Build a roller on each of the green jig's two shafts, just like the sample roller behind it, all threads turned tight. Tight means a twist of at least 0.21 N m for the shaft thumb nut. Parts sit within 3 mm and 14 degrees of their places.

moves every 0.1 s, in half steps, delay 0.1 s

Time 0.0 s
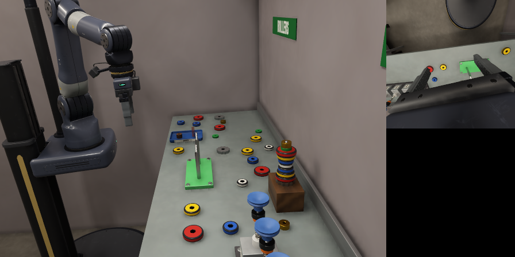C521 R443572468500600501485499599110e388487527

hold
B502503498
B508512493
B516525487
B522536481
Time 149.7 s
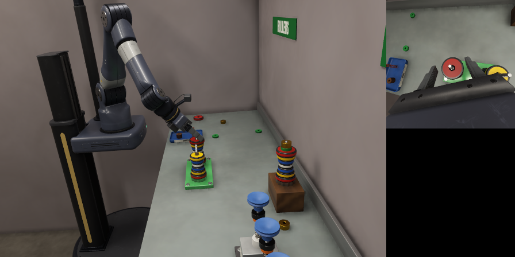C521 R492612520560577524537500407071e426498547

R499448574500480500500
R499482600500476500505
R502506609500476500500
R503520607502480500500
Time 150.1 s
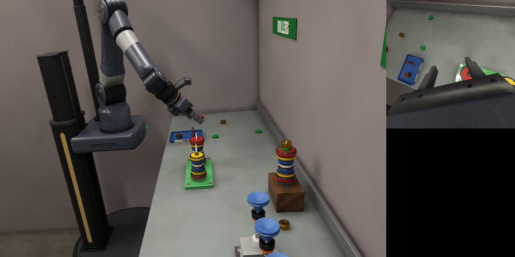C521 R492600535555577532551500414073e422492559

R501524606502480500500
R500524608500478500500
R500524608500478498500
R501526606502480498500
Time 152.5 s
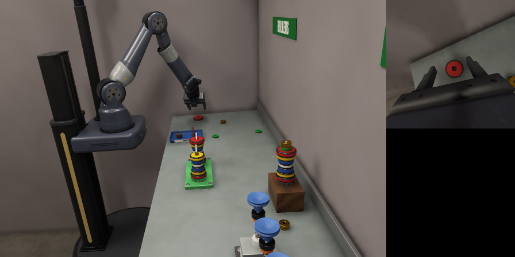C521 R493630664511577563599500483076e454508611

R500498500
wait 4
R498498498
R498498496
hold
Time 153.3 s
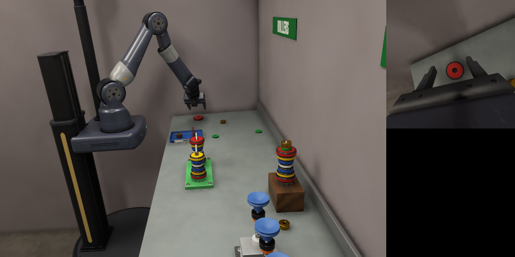C521 R493630664511577563599500483076e454508612

hold
hold
R500520498500502500500
R500540496500504500500
R500546496502504500500
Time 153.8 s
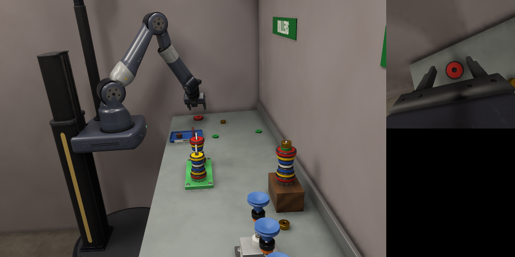C521 R493632664511577563598500483076e455509612

R500544496
R500536496500502498500
R500526498
R498514498500500500500
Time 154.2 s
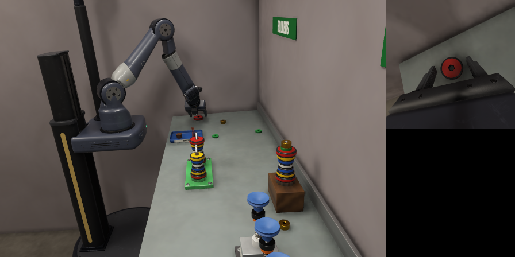C521 R494641664513577563598500481076e461516615

hold
hold
R498498498500500500476
hold
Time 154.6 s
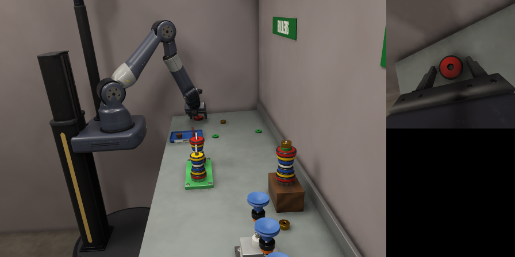C521 R494643663513577563598500481076e462518615

hold
hold
hold
hold
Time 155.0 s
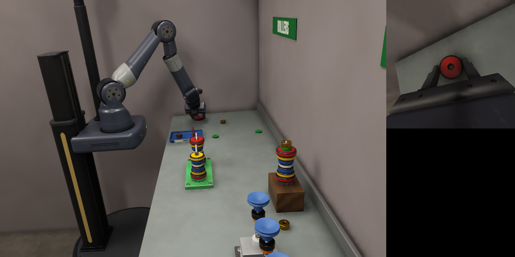C521 R494643664513577563598500481058e462518615

R500500500500500500492
hold
R498500498
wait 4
R499476492
R498454480500502500500
R496446449500504500500
R499448422500504500500
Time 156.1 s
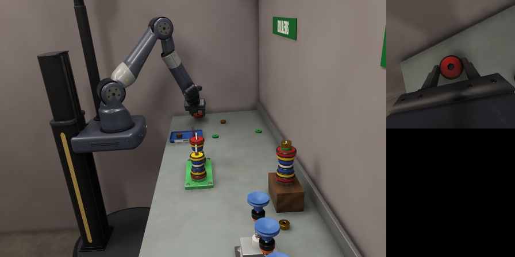C521 R494637660513577563598500480057e459514613

R498446407500504500500
R499446401500506500500
R497448401500506500500
R497448403500506500500
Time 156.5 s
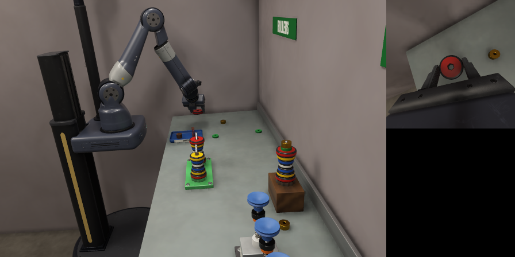C521 R493626640516576562597500476057e453504599

R499448403500506500500
R499448401498506500500
R499448401498506500500
R499448401500506500500
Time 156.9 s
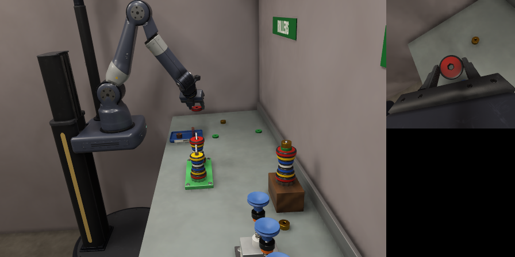C521 R493614619519577561596499471057e442496586

R499450401500506502500
R499450400500506502500
R499454398498506500500
R499460398498506500500
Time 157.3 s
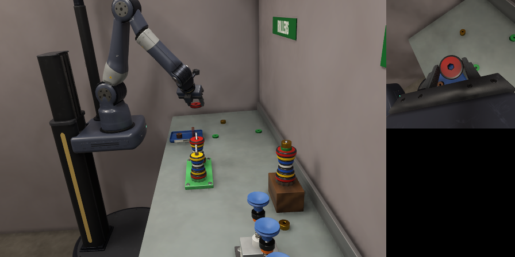C521 R492603598521576561594500467057e432491577

R499466396500506500500
R499472394500506500500
R500478392500506500500
R500484392500506500500
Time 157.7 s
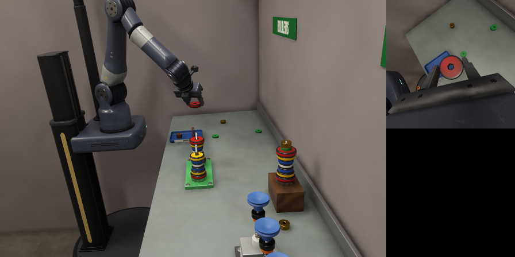C521 R492596575524576560593500462057e427490570

R500490390500506500500
R500496390498506500500
R498502389498506500500
R498506391500506500500
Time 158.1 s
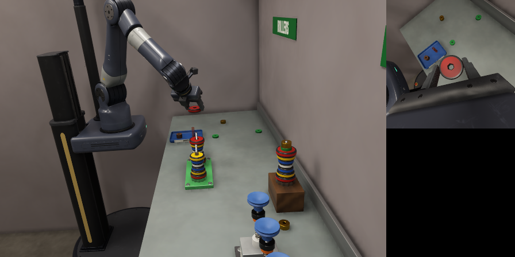C521 R492595551527576558591500458057e428493560

R500508392500506500500
R499510394
R499510394498506500500
R498510391500508500500
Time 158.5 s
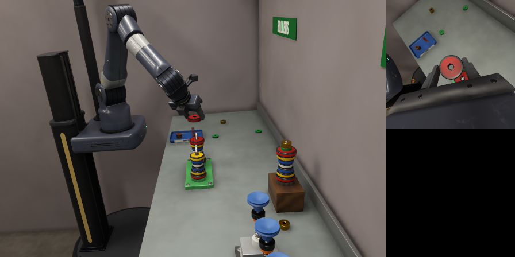C521 R491597527529576558589500455057e431500547

R497510393500506500500
R499510396498506500500
R499508403498506500500
R497508419500504500500
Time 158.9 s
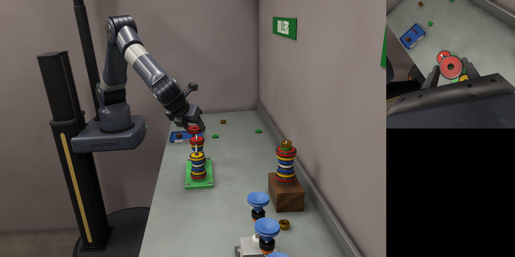C521 R491599506532576556587500451057e433509533

R499512448500504500500
R501516472
R501510492
hold
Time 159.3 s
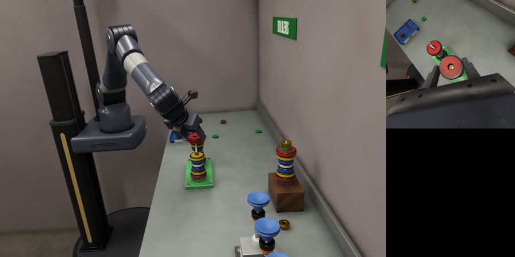C521 R491602492533576555586500448057e434517525

R498498502
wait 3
R500498504
R499498506
hold
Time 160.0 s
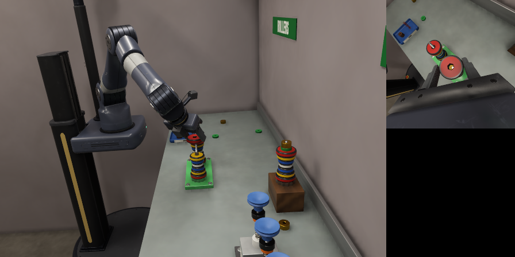C521 R491602493533577555586500448057e434517525

hold
hold
R500514500
R500528500
R498534500
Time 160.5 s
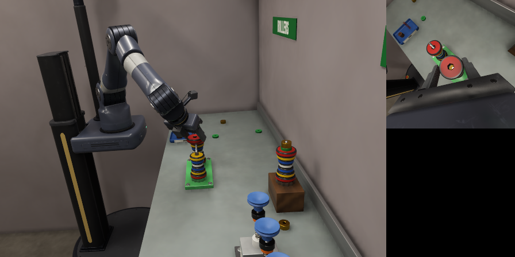C521 R491603493533577555586500448057e434517525

R498532500
R500532500
R500532502
R500526502
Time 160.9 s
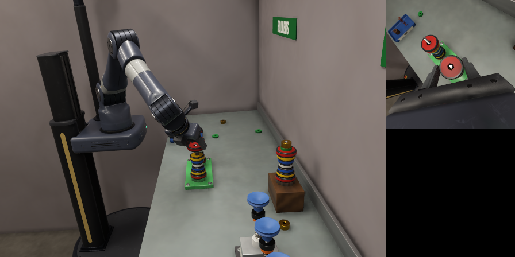C521 R491611493533576555586500448057e435521523

R498520502500500500513
R498512502
hold
hold
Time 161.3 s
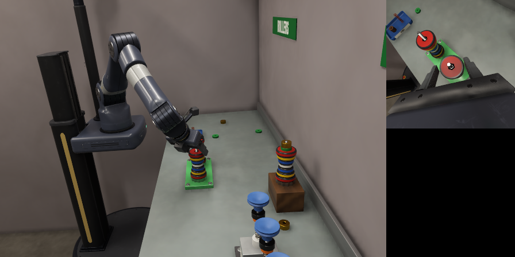C521 R491616493533576555586500448069e436523521

hold
hold
R500476502
R505452507
R526446524
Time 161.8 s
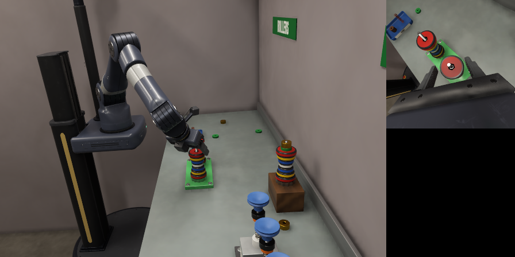C521 R491615493533576555586500448070e436522522

R548458542
R567482558
R575506565500500500478
R580516569
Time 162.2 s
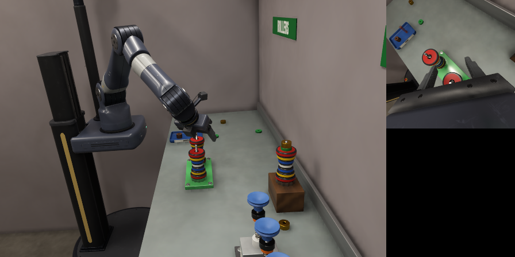C521 R500606501533577555586500448070e439518528

R580518567
R578516567
R578516569
R576518571
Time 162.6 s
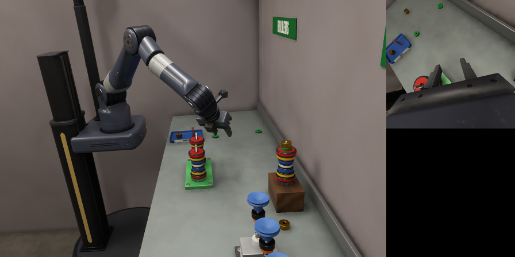C521 R518610515533577555586501449048e449519534

R574518573
R570518574
R565518578500500498500
R561518582
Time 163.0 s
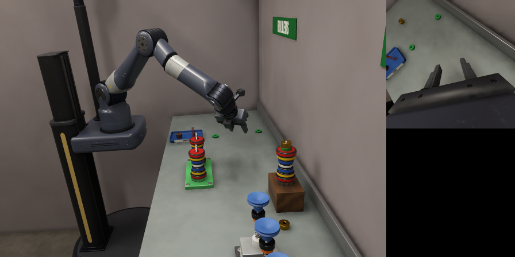C521 R533614529532577555586501449048e458523542

R557518583
R552518587
R546518588
R542520592
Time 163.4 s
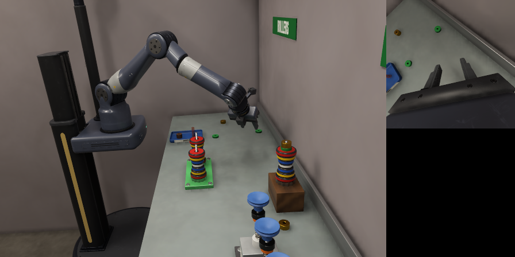C521 R548619550533577555586500449048e466526550

R538520594
R535520598
R531520599
R529520597
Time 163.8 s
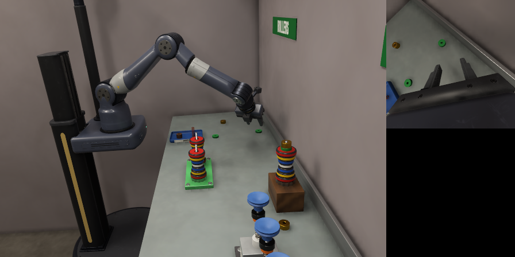C521 R558624570533577555586500449048e473529561

R528518595
R523516580
R518512566
R512508543
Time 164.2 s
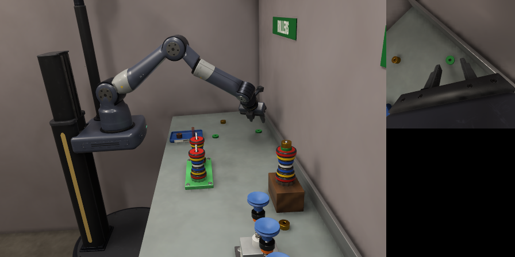C521 R563628589533577555586500449048e477533571

R506504527
R503502512
R501500506
hold
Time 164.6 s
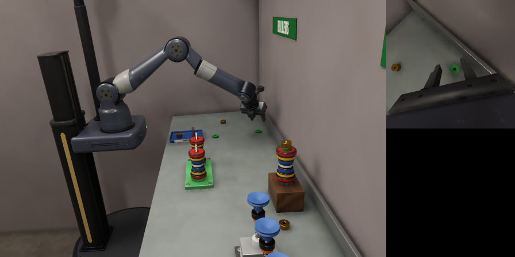C521 R566630598533577555586500448048e479534575

hold
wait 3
R496498498
R496498496
hold
